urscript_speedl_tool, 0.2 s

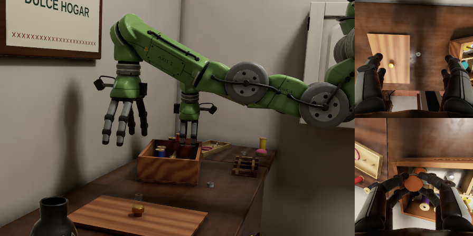R 53 269 1379, 3 96 27, -10 27 -96, 18, tips 19 -17 146, 18 17 145, -18 17 146, -18 -18 146. L -119 189 1004, 0 100 0, 31 0 95, 126, tips 18 74 147, 18 -74 147, -18 -74 147, -18 74 147. Base. Camera 359, 1 14 99, 100 -5 0

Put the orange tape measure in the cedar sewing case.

speedl(in_tool([-0.017, 0.053, 0.095, 0.00, 0.00, 0.00]), a=5) # right
rq_move(249) # right
set_thumb([-0.003, 0.005, -0.001]) # right
set_index([0.000, -0.006, -0.001]) # right
set_middle([0.000, 0.000, 0.000]) # right
set_ring([0.000, 0.006, -0.005]) # right
speedl(in_tool([0.000, 0.000, 0.000, 0.00, 0.00, 0.00]), a=5) # left
rq_move(0) # left
set_thumb([0.000, 0.000, 0.000]) # left
set_index([0.000, 0.000, 0.000]) # left
set_middle([0.000, 0.000, 0.000]) # left
set_ring([0.000, 0.000, 0.000]) # left
set_base([0.000, 0.000, 0.00])
